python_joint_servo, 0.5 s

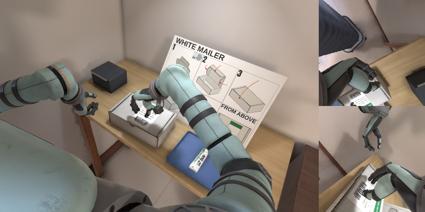R joints 47 24 -43 93 88 -84 -2, 448 9 896, 0 0 -100, 14 99 0, 26, tips 12 20 104, 18 59 105, 4 59 105. L joints 25 38 -41 133 65 -125 -69, 406 168 915, 90 6 -43, 42 12 90, 13, tips 13 -26 104, 18 -52 105, 3 -52 105. Torso joints 290. Base. Camera 38 -202 1384, 67 24 -70, 40 -91 7
right.servo_j([0.828, 0.426, -0.749, 1.627, 1.543, -1.472, -0.042])
right.gripper.move(0.026)
right.move_thumb(0.012, 0.020, 0.104)
right.move_index(0.018, 0.059, 0.105)
right.move_middle(0.004, 0.059, 0.105)
left.servo_j([0.442, 0.659, -0.707, 2.316, 1.135, -2.181, -1.198])
left.gripper.move(0.013)
left.move_thumb(0.013, -0.026, 0.104)
left.move_index(0.018, -0.052, 0.105)
left.move_middle(0.003, -0.052, 0.105)
torso.move(0.290)
base.move(0.000, 0.000, 0.000)

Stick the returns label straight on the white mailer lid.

right.servo_j([0.815, 0.644, -0.655, 1.833, 1.752, -1.578, 0.030])
right.move_index(0.018, 0.058, 0.105)
left.servo_j([0.441, 0.660, -0.708, 2.313, 1.132, -2.176, -1.201])
